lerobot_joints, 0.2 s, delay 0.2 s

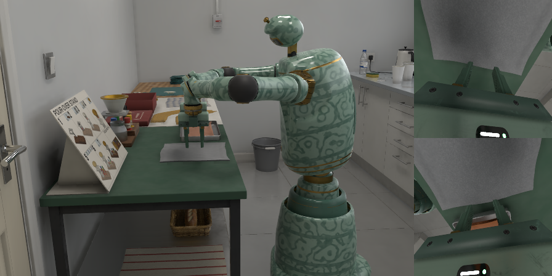R joints 103 -3 -87 70 126 -113 12, 528 73 62, -1 -1 -100, 99 15 -1, 45. L joints 119 59 -107 112 127 -100 2, 489 285 62, -1 -1 -100, -99 -15 1, 45. Torso joints 208. Base. Camera 201 1802 492, 15 -96 -25, -99 -15 -2
{"right_j1.pos": 103.3, "right_j2.pos": -3.4, "right_j3.pos": -87.4, "right_j4.pos": 70.0, "right_j5.pos": 125.5, "right_j6.pos": -113.2, "right_j7.pos": 12.2, "right_grip.pos": 41, "left_j1.pos": 118.6, "left_j2.pos": 58.6, "left_j3.pos": -106.6, "left_j4.pos": 112.2, "left_j5.pos": 126.6, "left_j6.pos": -100.1, "left_j7.pos": 1.8, "left_grip.pos": 41, "t1.pos": 208.0, "forward.pos": 0.0, "left.pos": 0.0, "turn_left.pos": 0.0}

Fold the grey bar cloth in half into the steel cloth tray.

{"right_j1.pos": 100.5, "right_j2.pos": -3.8, "right_j3.pos": -87.6, "right_j4.pos": 69.2, "right_j5.pos": 121.9, "right_j6.pos": -110.9, "right_j7.pos": 10.5, "right_grip.pos": 41, "left_j1.pos": 115.6, "left_j2.pos": 59.0, "left_j3.pos": -106.8, "left_j4.pos": 112.1, "left_j5.pos": 122.7, "left_j6.pos": -97.7, "left_j7.pos": 0.8, "left_grip.pos": 41, "t1.pos": 208.1, "forward.pos": -0.1, "left.pos": -0.3, "turn_left.pos": 0.0}
